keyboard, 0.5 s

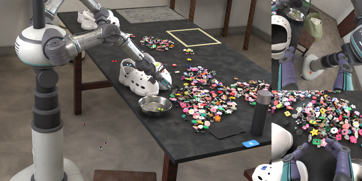R 207 934 1915, 71 68 15, 34 -15 -93, 34, tips 0 -23 96, 8 22 97, -8 22 97. L -117 796 2095, 10 51 -85, -86 -39 -34, 83, tips 0 50 96, 8 -49 97, -8 -49 97. Camera 1004, 3 45 89, 100 -6 0

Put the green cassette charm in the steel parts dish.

R> d21 f19 w2 q1 z11 middle 0 1 0
